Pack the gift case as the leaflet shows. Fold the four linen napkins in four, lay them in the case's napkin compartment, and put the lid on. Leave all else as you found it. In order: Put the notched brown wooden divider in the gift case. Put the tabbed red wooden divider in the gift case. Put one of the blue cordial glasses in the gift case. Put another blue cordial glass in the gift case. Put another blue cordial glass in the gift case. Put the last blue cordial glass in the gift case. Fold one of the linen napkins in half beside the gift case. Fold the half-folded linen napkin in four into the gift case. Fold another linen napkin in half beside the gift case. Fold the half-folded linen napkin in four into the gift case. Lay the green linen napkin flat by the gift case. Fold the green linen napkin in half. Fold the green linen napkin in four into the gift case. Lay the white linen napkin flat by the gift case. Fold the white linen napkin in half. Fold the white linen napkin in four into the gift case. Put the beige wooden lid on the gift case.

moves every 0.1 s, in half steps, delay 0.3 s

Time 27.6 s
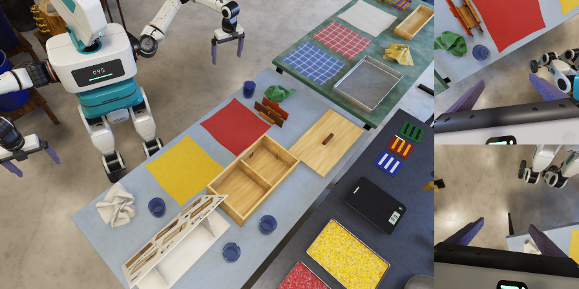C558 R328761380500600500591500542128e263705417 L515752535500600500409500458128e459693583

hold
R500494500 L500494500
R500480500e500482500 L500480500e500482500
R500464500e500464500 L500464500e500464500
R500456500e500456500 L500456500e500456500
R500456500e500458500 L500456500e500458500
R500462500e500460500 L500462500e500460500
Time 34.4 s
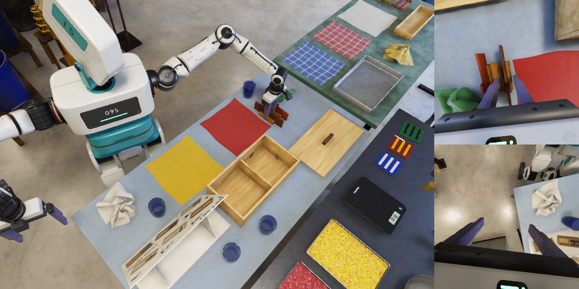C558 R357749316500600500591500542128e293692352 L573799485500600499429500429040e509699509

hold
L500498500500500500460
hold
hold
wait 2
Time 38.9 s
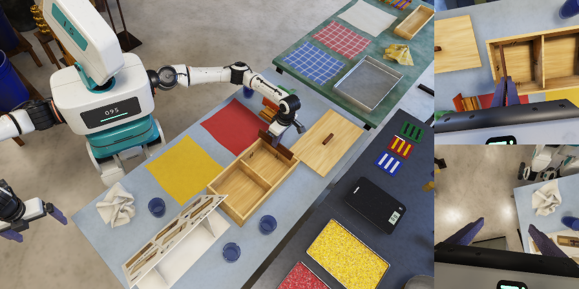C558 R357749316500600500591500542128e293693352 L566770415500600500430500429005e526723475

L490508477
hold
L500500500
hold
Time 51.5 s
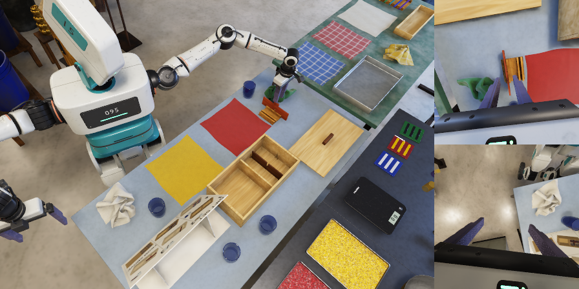C558 R357749316500600500591500542128e293692352 L582781495500600500429500429036e510698507

hold
hold
hold
hold
hold
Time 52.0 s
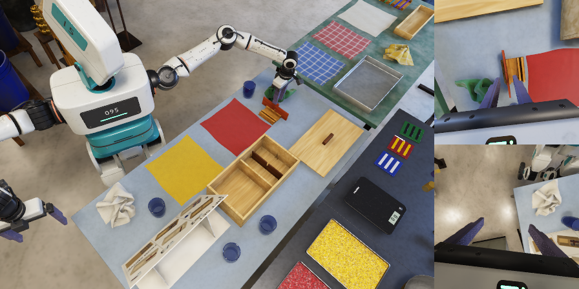C558 R357749316500600500591500542128e293692352 L582783495500600500429500429036e510698506

hold
L500510500
L500520500
L500526500
L500526500
L500524498
L500522498
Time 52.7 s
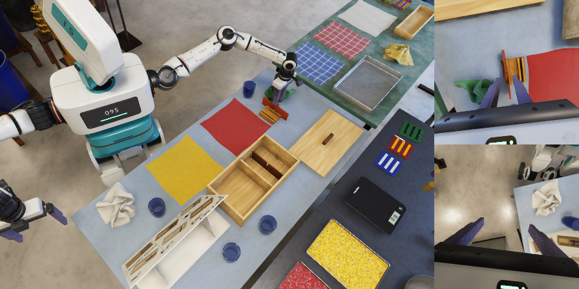C558 R357749316500600500591500542128e293692352 L582786495500600500429500429036e511699506

L500514500
hold
hold
hold
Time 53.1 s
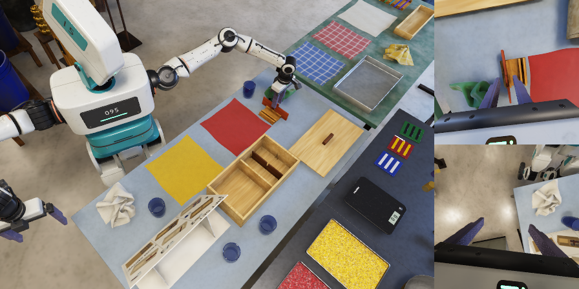C558 R357749316500600500591500542128e293692352 L582791495500600500429500429036e512701505

L500500500500498500464
hold
hold
hold
hold
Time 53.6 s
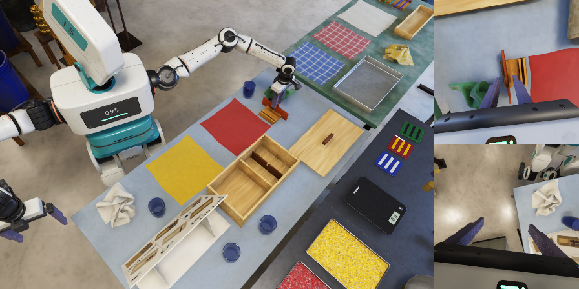C558 R357749316500600500591500542128e293692352 L582791495500600500430500429036e512701505

hold
hold
hold
hold
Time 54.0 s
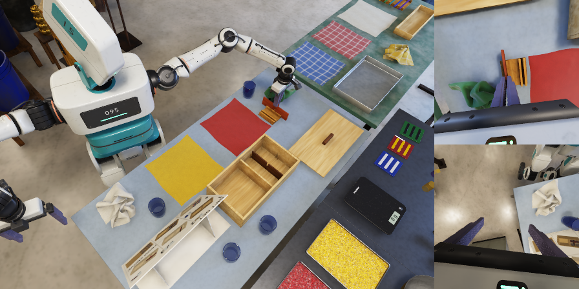C558 R357749316500600500591500542128e293692352 L582791495500600500430500429005e512701505

hold
L500484500
L500464500
L498448498
L497438494498502500500
L496436482500512500500
L493440467500520500500
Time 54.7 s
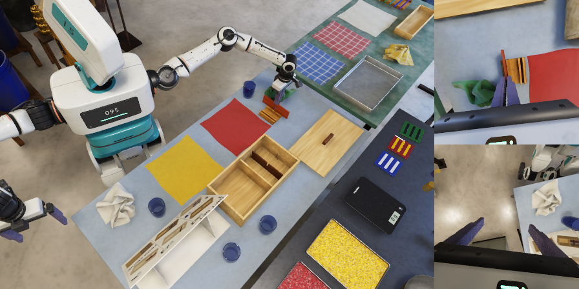C558 R357749316500600500591500542128e293692352 L582784494500600500430500429005e510698507

L489448453500528500500
L486454445500530500500
L486462441500532502500
L488470441498532502500
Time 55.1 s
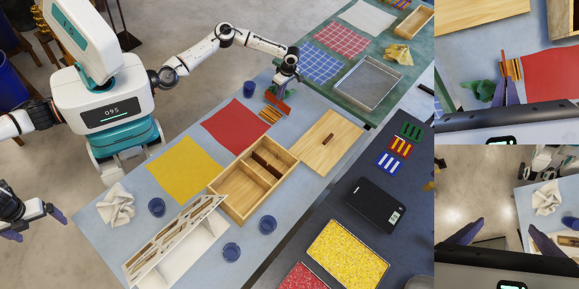C558 R357749316500600500591500542128e293692352 L581771488500600500421501439005e508695508

L488478439498532500500
L485484437500532500500
L483492437500532500500
L485498437498532500500
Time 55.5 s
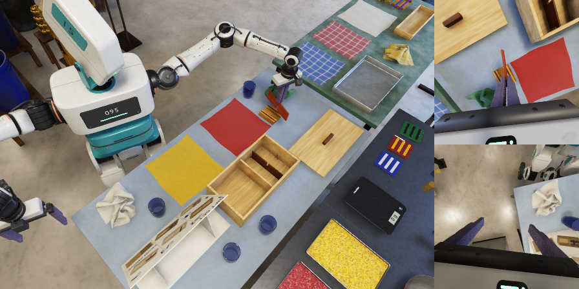C558 R358749316500600500591500542128e293692352 L578764475500600500408500460005e509694506

L485500437498532500500
L485502435500532500500
L485502435500532500500
L485502435500532500500
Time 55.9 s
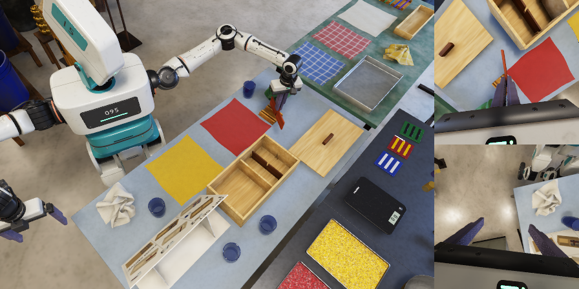C558 R357749316500600500591500542128e293692352 L575763461500600500401500483005e512697503

L485500435498532500500
L485500437498532500500
L485502437500532500500
L483502437500532500500
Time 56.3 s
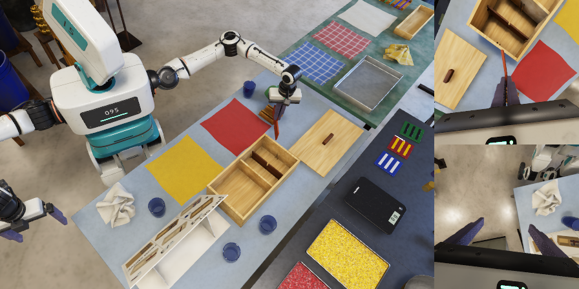C558 R357749316500600500591500542128e293692352 L571763447500600500400500508005e517702498

L485502437500532500500
L485500437500532500500
L485500435500532500500
L485500435500532500500
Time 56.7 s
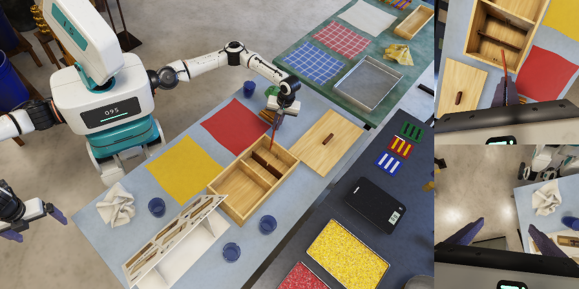C558 R357749316500600500591500542128e293692352 L568763433500600500405500532005e521710490

L485502437500530500500
L485502437500530500500
L486500443500528500500
L487500451500524500500
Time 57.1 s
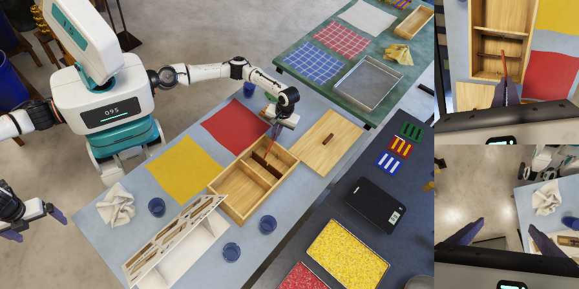C558 R357749316500600500591500542128e293692352 L565763419500600500416500554005e525720478

L492500463498518498500
L495502474498514498500e502500484
L497500486e502494496
L498500496500502500500e502494498
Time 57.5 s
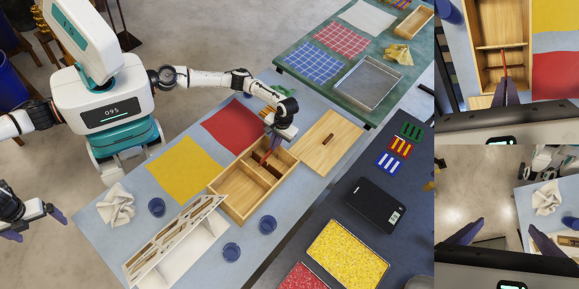C558 R357749316500600500591500542128e293692352 L562764408500600500427500568005e526724468

hold
hold
hold
hold
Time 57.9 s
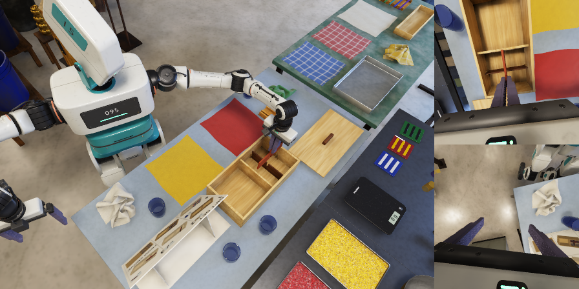C558 R357749316500600500591500542128e293692352 L562764407501600500429501571005e527723468

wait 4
L500502500
L502506500
L502510500
L502510500
L502510502
L502510502
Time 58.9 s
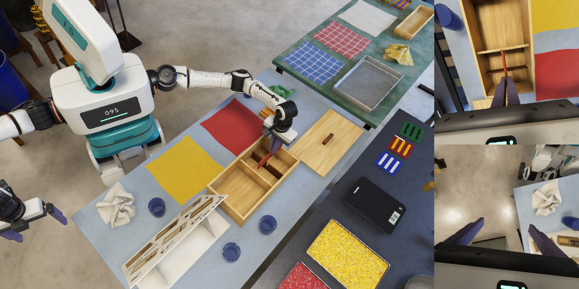C558 R357749316500600500591500542128e293692352 L562765407501600500429501571005e527723468

L500512500
L500512500
L500512500
L500510500
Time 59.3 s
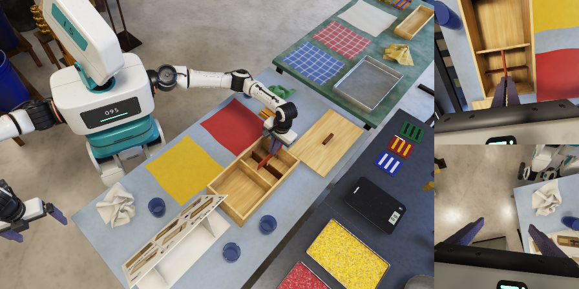C558 R357749316500600500591500542128e293692352 L563767407501600500429501571005e526724469

L500510500
L500510500
L500512500
L500512500
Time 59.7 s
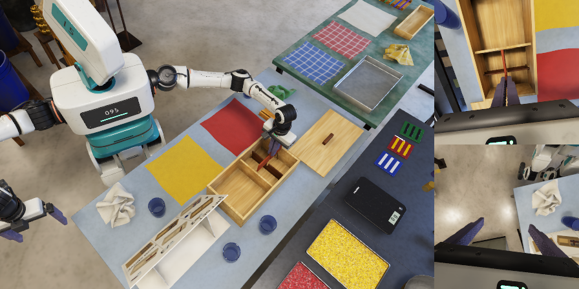C558 R357749316500600500591500542128e293692352 L563770407501600500429501571005e526724469

L500510500
L500510500
L500512500
L500512500
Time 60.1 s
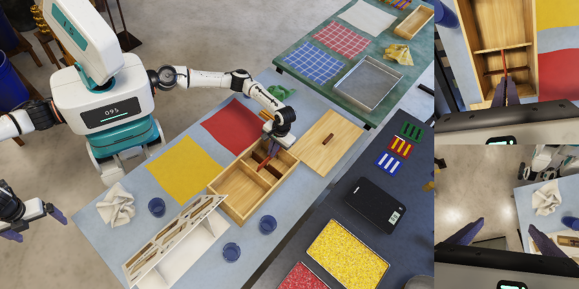C558 R357749316500600500591500542128e293692352 L563772407501600500429501571005e526725470

L500510500
L500508500
L500506500
hold
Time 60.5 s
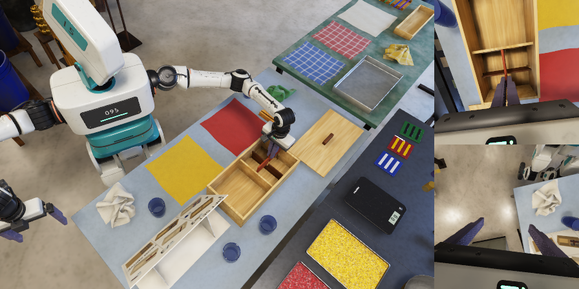C558 R357749316500600500591500542128e293692352 L563775407501600500429501571005e526725470

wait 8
L500502500
L498506500
L498508500
L500508500
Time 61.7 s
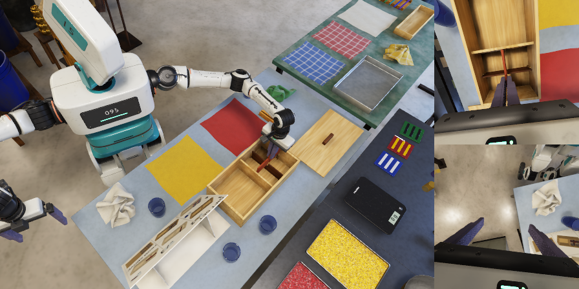C558 R357749316500600500591500542128e293692352 L563776407501600500429501571005e526725471

L500508498
L500510498
L500510500
L500510500
